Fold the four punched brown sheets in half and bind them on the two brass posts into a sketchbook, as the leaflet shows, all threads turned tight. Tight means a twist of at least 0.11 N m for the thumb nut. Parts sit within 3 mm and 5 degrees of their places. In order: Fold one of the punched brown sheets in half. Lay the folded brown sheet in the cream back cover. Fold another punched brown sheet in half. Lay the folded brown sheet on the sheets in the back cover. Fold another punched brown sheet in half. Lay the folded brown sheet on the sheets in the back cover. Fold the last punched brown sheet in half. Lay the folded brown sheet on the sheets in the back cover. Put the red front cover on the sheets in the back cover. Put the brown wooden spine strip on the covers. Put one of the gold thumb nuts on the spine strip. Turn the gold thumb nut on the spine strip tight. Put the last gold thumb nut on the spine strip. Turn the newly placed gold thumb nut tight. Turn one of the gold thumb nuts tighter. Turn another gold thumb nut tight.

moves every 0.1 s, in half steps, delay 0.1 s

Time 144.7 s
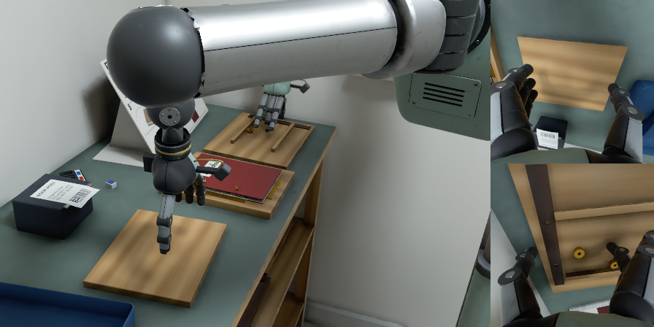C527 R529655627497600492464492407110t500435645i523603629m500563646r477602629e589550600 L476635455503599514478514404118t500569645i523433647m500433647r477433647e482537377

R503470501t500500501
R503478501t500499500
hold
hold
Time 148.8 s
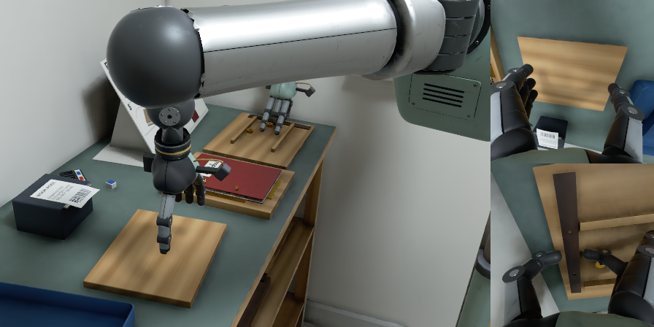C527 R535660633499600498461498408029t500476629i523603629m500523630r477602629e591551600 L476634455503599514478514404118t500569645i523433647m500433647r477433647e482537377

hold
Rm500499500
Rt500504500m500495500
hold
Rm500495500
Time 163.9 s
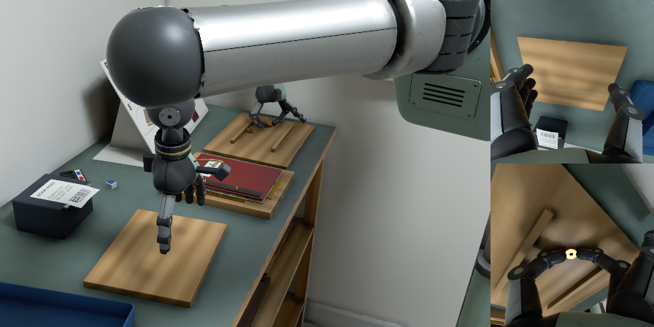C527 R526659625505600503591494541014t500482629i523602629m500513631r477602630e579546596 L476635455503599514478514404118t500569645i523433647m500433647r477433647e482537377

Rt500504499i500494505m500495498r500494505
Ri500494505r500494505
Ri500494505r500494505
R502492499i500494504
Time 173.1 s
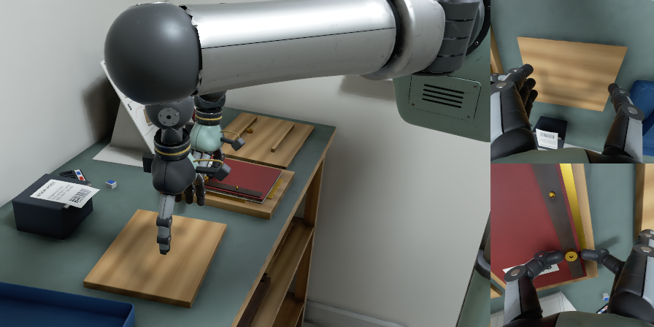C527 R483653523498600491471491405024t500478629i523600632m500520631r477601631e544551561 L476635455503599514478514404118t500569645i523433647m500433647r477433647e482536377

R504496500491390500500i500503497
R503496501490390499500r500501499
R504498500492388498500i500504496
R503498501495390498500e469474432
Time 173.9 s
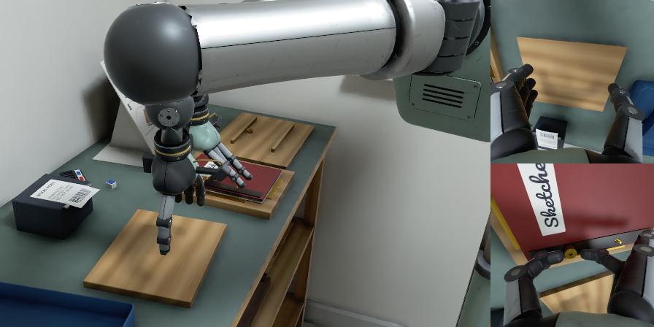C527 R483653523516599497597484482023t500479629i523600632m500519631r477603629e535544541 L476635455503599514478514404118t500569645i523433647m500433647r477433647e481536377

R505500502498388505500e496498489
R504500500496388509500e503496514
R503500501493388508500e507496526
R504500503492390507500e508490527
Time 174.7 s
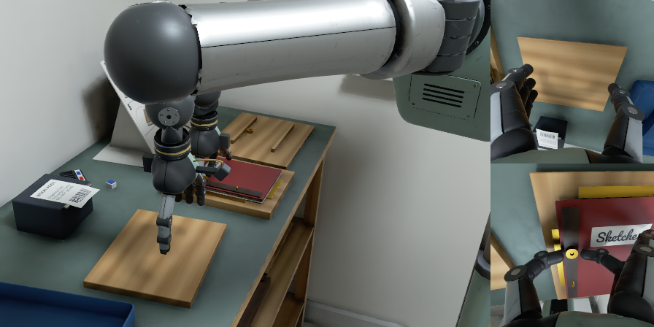C527 R483653524501600509507491599023t500479629i523600632m500519631r477603629e536538548 L476635455503599514478514404118t500569645i523433647m500433647r477433647e481536377

R503498501498436501500
R503498501500478500500
hold
hold
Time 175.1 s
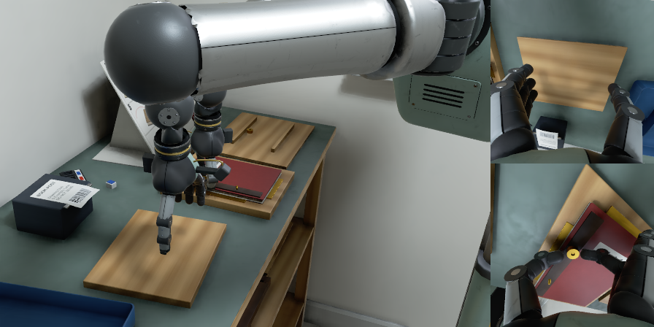C527 R483653524497600508468491594023t500479629i523600632m500519631r477603629e536536548 L476635455503599514478514404118t500569645i523433647m500433647r477433647e481536377

hold
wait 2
R504498503
hold
hold
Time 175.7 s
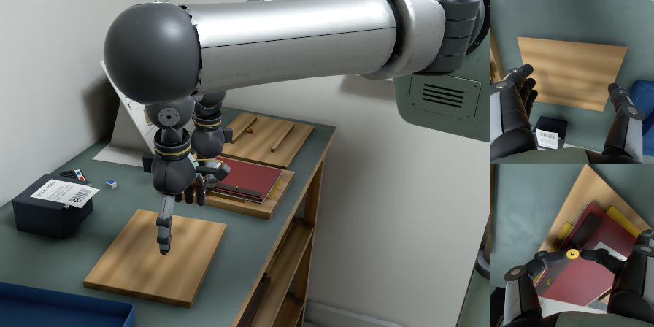C527 R483653524498600508469491595023t500479629i523600632m500519631r477603629e536536548 L476635455503599514478514404118t500569645i523433647m500433647r477433647e481536377

hold
R502498499500502500500t500503500i500503497m500497500
R500498500500504500500t500505500m500495500
R502498499500504500500m500495500
R503498501500504500500t500504500i500503497m500495500
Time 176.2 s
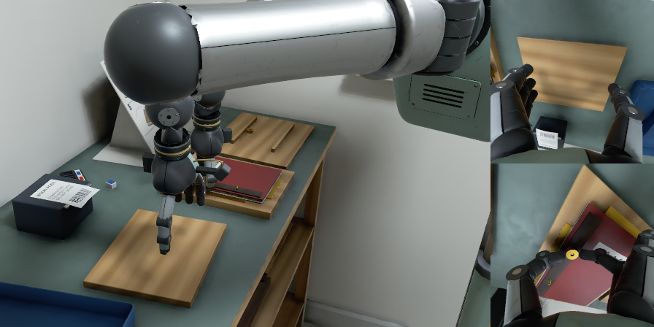C527 R483653524498600508471491595016t500482629i523599632m500516631r477603629e536536548 L476635455503599514478514404118t500569645i523433647m500433647r477433647e481536377

R503498501500504500500t500503500m500499500
R504498500500506500500t500499500m500499499
R504498500501518502500t500500498i500502498m500496497r500497503
R503498501501536502500i500499501m500495497r500494505
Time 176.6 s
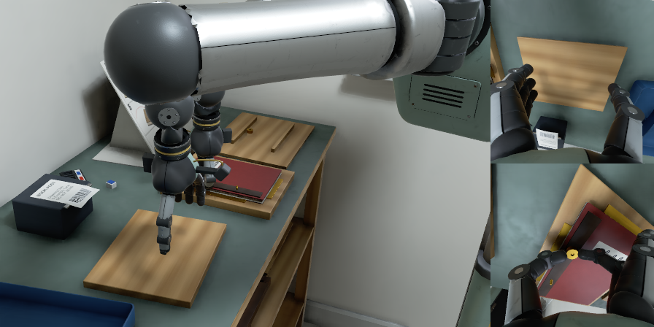C527 R483653524498600509478491597015t500483629i523599633m500516631r477602629e536537548 L476635455503599514478514404118t500569645i523433647m500433647r477433647e481536377

R503498501500568500500t500502499i500498502m500494498r500494505
R502498499500600500500i500497502r500494505
R502498499502612499500i500497502m500496499r500494505
R502496499505614497500m500496498
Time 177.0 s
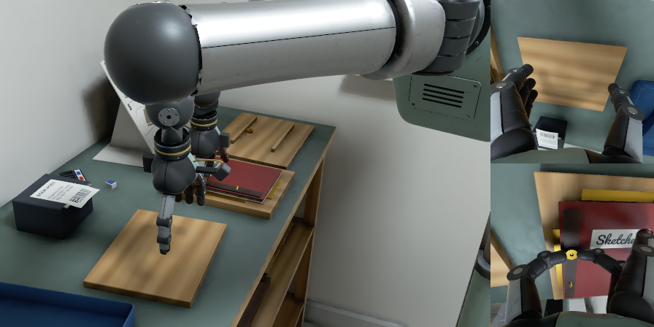C527 R483653524504600508542491590014t500483629i523595636m500514631r477595636e537543547 L476635455503599514478514404118t500569645i523433647m500433647r477433647e481536377

R502496499508616493500i500496503r500499501
R503498501507614492500i500495503e493530458
R504498500505614493500m500495498r500501499e493516467
R504496500504614495500e497508486
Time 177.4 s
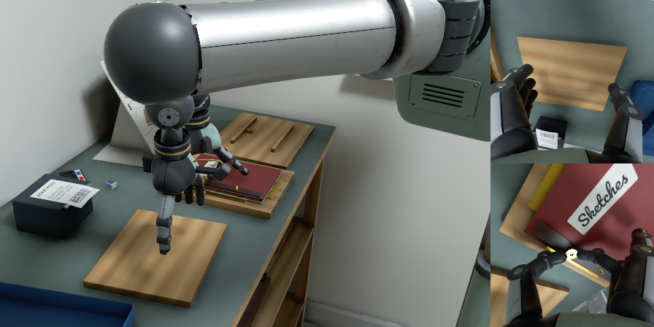C527 R483653524515599503596485525014t500483629i523590639m500514631r477594637e535549541 L476635455503599514478514404118t500569645i523433647m500433647r477433647e481536377

R505496502503614496500i500497502
R504498503501614497500
R505500504502614499500
R506500503503614501500
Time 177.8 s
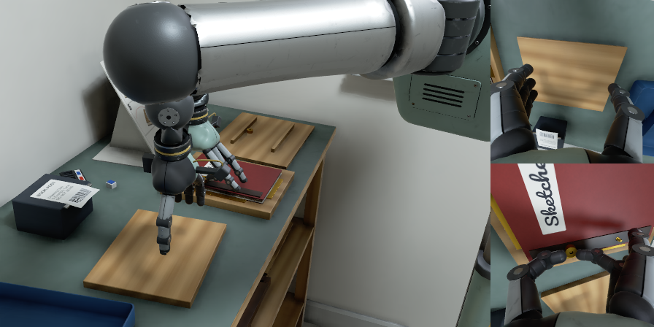C527 R483653523514599491581484444012t500483629i523587641m500513630r477591639e538553548 L476635455503599514478514404118t500569645i523433647m500433647r477433647e481536377

R506500503504616503500e531524563
R505500502509614504500
R504500500511612503500
R504500500510614501500
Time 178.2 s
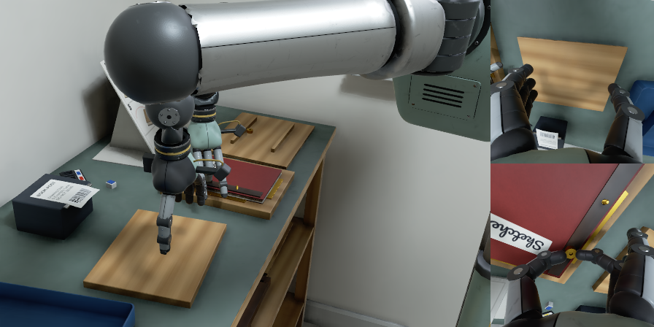C527 R483653524501599489509489401012t500483629i523587641m500512630r477590639e545559560 L476635455503599514478514404118t500569645i523433647m500433647r477433647e481536377

R504500500506614499500
R504500500502614499500
R504502500500614500500
R504500500500614500500
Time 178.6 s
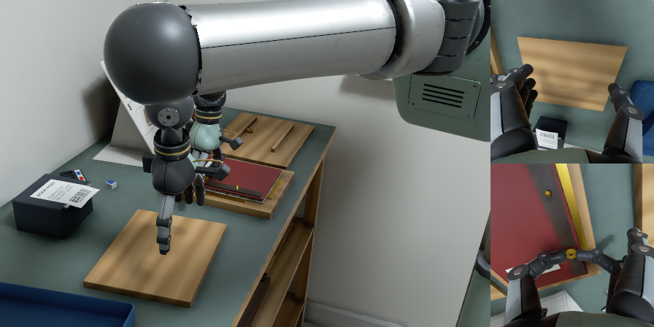C527 R482653524494600494429491430012t500483629i523587641m500512630r477590639e549566562 L476635455503599514478514404118t500569645i523433647m500433647r477433647e481536377

R504500500502614499500t500503498m500498500
R503502498502614499500e499514487
R505502497502610499500e487486489
R505500497502612499500e480470488
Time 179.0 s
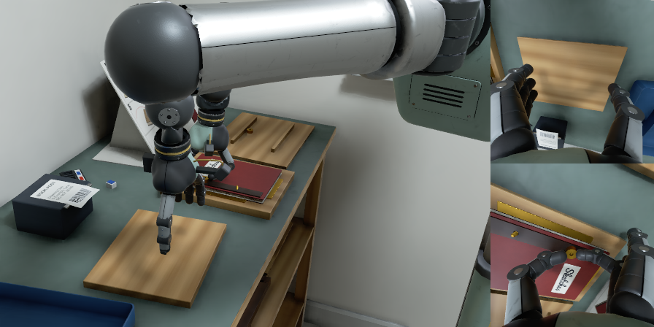C527 R483653524492600501401492508012t500483628i523587641m500513630r477590639e549568561 L476635455503599514478514404118t500569645i523433647m500433647r477433647e481536377

R503500498500610500500
R503500498500608500500e482492476
R503502498502570499500
R503502498502526499500
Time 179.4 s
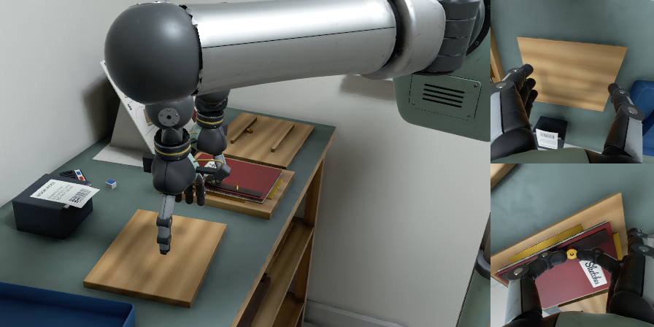C527 R483653524494600506430491571012t500484628i523587641m500514630r477590639e546565557 L476635455503599514478514404118t500569645i523433647m500433647r477433647e481536377

R503500498500504500500
hold
Rt500501500r500503498
R503500498500496500500m500499500r500501499e498490501
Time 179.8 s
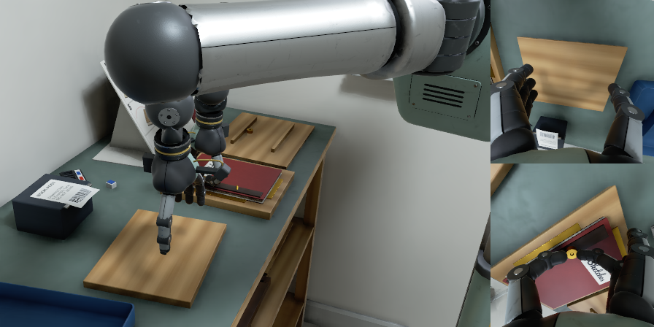C527 R483653524494600506432491573012t500484628i523587641m500514630r477591639e546565557 L476635455503599514478514404118t500569645i523433647m500433647r477433647e481536377

R504500500500494500500t500499500m500501500r500499500e497486502
R504500500500492500500r500499501e497488502
R504500500500488500500t500498500m500501500e497488502
R504500500500452500500m500501500
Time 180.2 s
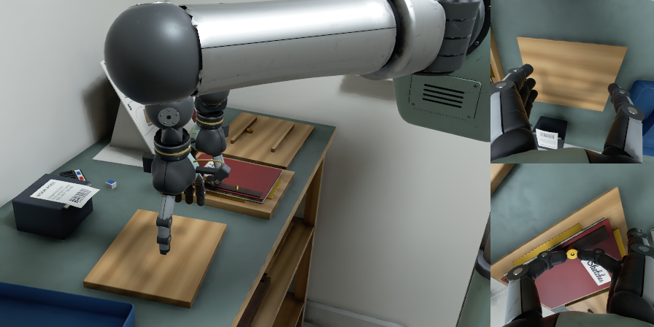C527 R483653524494600506429491570014t500483628i523587641m500515630r477591639e546563558 L476635455503599514478514404118t500569645i523433647m500433647r477433647e481536377

R504500500498410501500t500497500m500503500
R503498501498388501500m500504500e501472518
R503498501498384501500
R504498503498384501500i500501499r500501499
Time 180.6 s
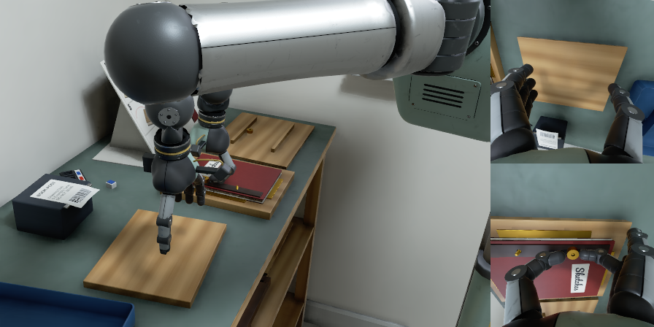C527 R483653524491600501401491510020t500481628i523587641m500518630r477590639e546559562 L476634455503599514478514404118t500569645i523433647m500433647r477433647e481536377

R503498501498384501500i500508495r500506495
R503496501498382501500t500499501i500512492r500509493e489466497
R503498501498386501500i500512491r500509493
R503498501498388501500t500499501i500508494r500507494
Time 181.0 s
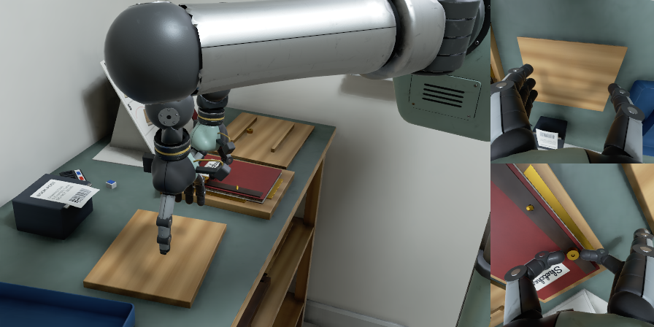C527 R483653524494600494429491431022t500480628i523596635m500519630r477597634e545552563 L476635455503599514478514404118t500569645i523433647m500433647r477433647e481536377

R503498501498392501500
R503498501497392502500i500504496
R503498501492388502500i500502498r500502499
R504496503490388499500
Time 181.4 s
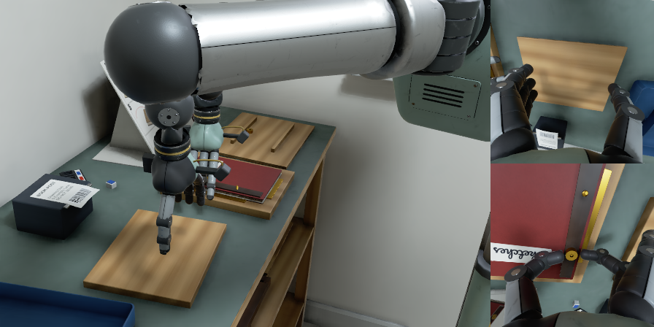C527 R483653524502599489514489402022t500479629i523602630m500519630r477602629e542545559 L476635455503599514478514404118t500569645i523433647m500433647r477433647e481536377

R503496501489386497500
R502496499494386497500
R503498501497390499500
R503498501498390501500r500502498e478500441
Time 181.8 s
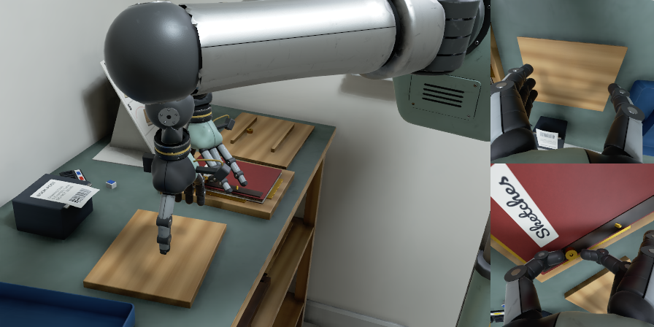C527 R483653524514599491583483447023t500479629i523602630m500519630r477601631e536540546 L476635455503599514478514404118t500569645i523433647m500433647r477433647e481536377

R503498501498388501500e486520451
R504500500499386503500e493526467
R504500500498384505500e498516488
R505500502497386506500e504502507
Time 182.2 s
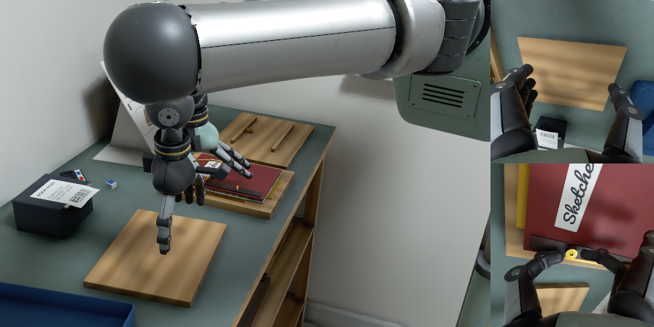C527 R483653524514599504595485529023t500479629i523602630m500519630r477601631e535543541 L476635455503599514478514404118t500569645i523433647m500433647r477433647e481536377

R504498500496384509500e506494524
R503498501493384508500e509488529
R503500501493386504500
R503500501497384502500e502488512
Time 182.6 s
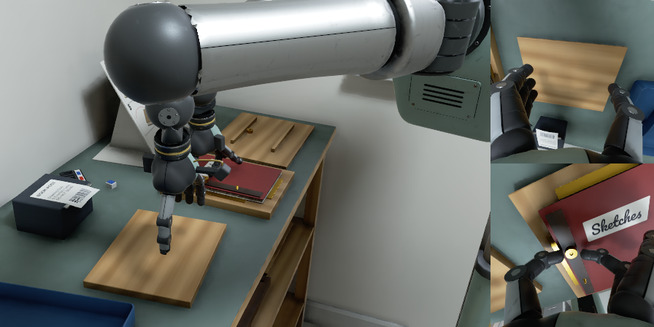C527 R483653524504600508538491592023t500479629i523602630m500519630r477601631e536540546 L476635455503599514478514404118t500569645i523433647m500433647r477433647e481536377

R504498500498386501500
R505498502498384501500
R503498501498386501500
R503498501500418500500
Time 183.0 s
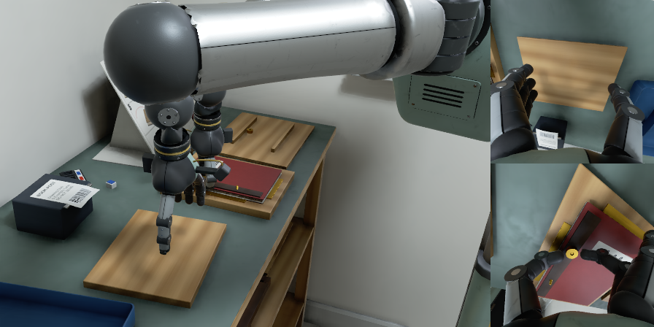C527 R483653524496600508454491588023t500479629i523602630m500519630r477601631e536533548 L476635455503599514478514404118t500569645i523433647m500433647r477433647e481536377

R503498501500462500500
R503498501
hold
Rr500502498
Rt500504500m500497500
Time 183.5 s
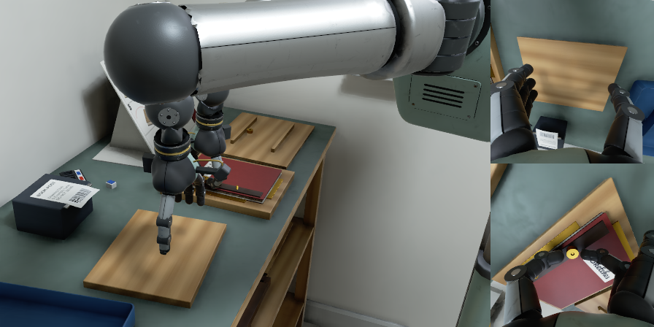C527 R483653524495600507440491579023t500479629i523602630m500519630r477601631e536532548 L476635455503599514478514404118t500569645i523433647m500433647r477433647e481536377

Rt500505500m500496500
Rm500496500
Rt500504500m500496500
Rt500503500m500501500
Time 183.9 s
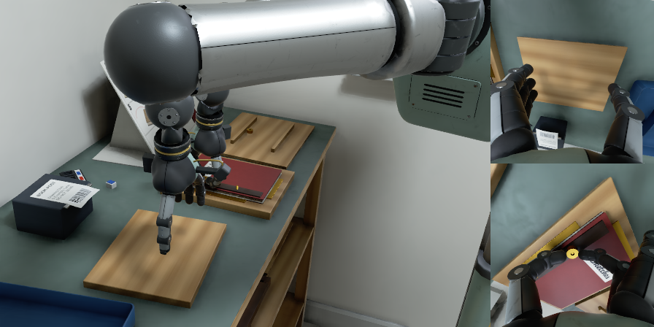C527 R483653524495600507440491579015t500484629i523602630m500517631r477600631e536532548 L476635455503599514478514404118t500569645i523433647m500433647r477433647e481536377

Rt500499500m500499500
Rt500500498i500496503m500496498r500499500
Ri500494505r500497502
R503498501500518500500t500501499i500494505m500495498r500497503
R502498499500550500500i500494505r500498501
R502498499500578500500i500494505
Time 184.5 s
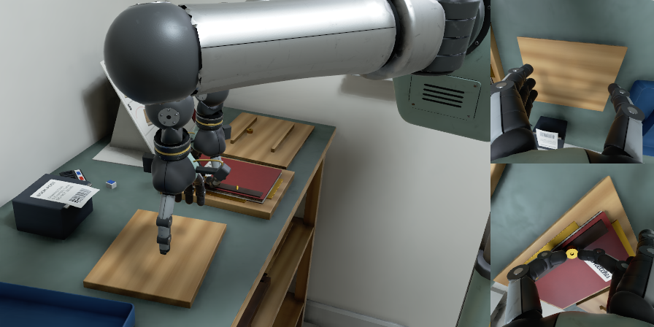C527 R483653524496600508449491586014t500483628i523596634m500514630r477595636e536534548 L476635455503599514478514404118t500569645i523433647m500433647r477433647e481536377

R502498499500596500500t500502499i500494504m500497499r500498501
R502498499500606500500i500497502r500495504
R502500499502610499500r500493504
R503500501503610498500t500502500i500498501r500496502
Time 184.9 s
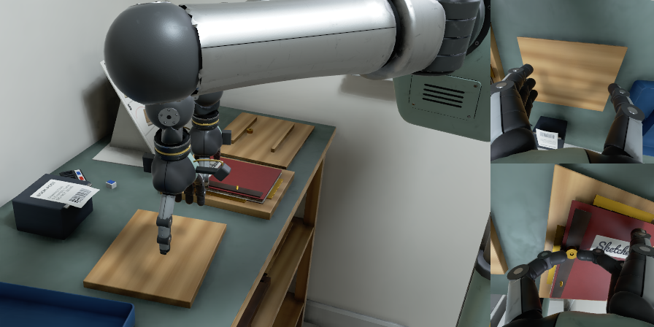C527 R483653524502600508521492598012t500484628i523590639m500514630r477592638e536541548 L476635455503599514478514404118t500569645i523433647m500433647r477433647e481536377

R503498501507608496500r500499500
R503498501508610493500r500499501
R503498501507612492500i500498501m500497499
R503498501505610493500e496516468
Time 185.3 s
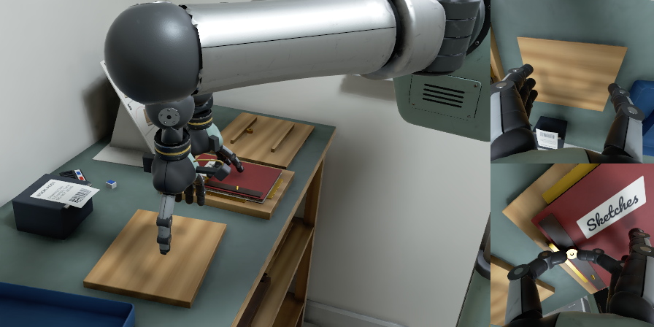C527 R483653524512599506585487550012t500484628i523588640m500514630r477588640e536549542 L476635455503599514478514404118t500569645i523433647m500433647r477433647e481536377

R505498502504610495500
R505498502503608498500t500502499e505506513
R505498502500608500500e508502535
R505498502500608500500
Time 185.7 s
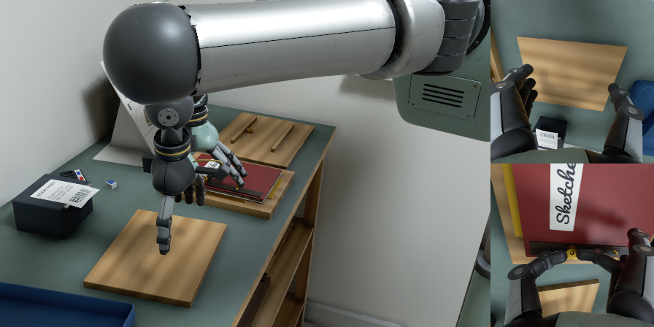C527 R483653524515599495594484469012t500484629i523587640m500513630r477587641e537550546 L476635455503599514478514404118t500569645i523433647m500433647r477433647e481536377

R505500502501608502500r500500499e524518555
R505500502504610503500
R505500502508610502500
R505500502510610501500
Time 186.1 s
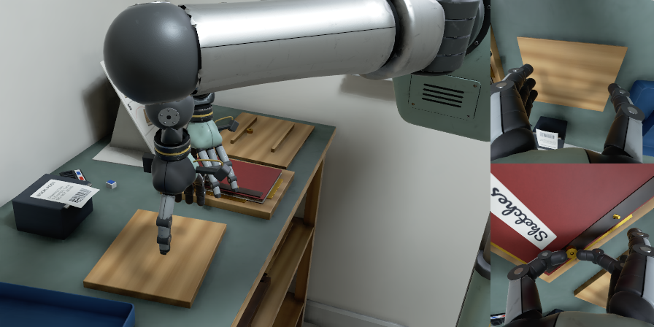C527 R483653524506599487541486410012t500484629i523587640m500513630r477586641e543555558 L476635455503599514478514404118t500569645i523433647m500433647r477433647e481536377

R504500500510608501500
R504502500507610501500
R504502500503608501500e512524509
R504500500500610500500e507510508
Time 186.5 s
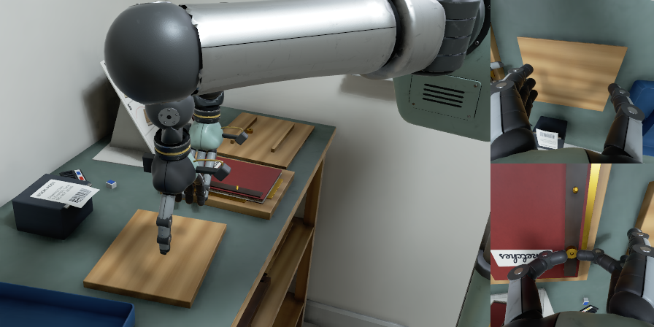C527 R483653524496600492460491409012t500484628i523587640m500514629r477587640e547561563 L476635455503599514478514404118t500569645i523433647m500433647r477433647e481536377

R504500500500608500500e499498503
R504500500502608499500e498500497
R504502500502608499500e492496491
R504502500500610500500m500497500r500500501e487486489
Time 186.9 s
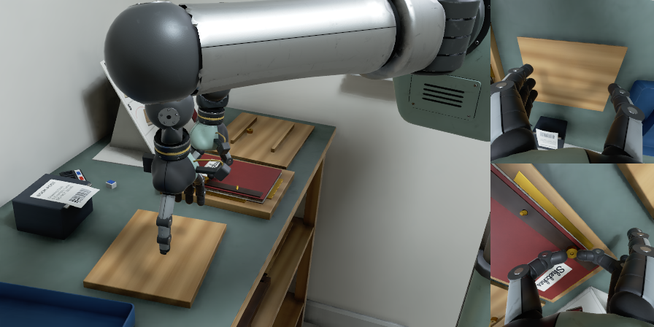C527 R483653524492600496409491459012t500484628i523587640m500514629r477587640e548561563 L476635455503599514478514404118t500569645i523433647m500433647r477433647e481536377

R504500500500610500500e484484484
R503500498502610499500
R502502499502610499500
R502502499500580500500
